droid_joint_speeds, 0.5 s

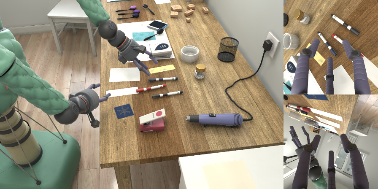R joints 17 56 13 86 64 49 151, 578 -58 843, 17 87 -46, -62 -27 -74, 52. L joints -3 49 30 66 61 -19 99, 760 106 859, 68 0 -73, -12 -99 -12, 60. Torso joints 252. Camera 857 -763 1531, -11 71 -69, 99 12 -3

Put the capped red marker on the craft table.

done
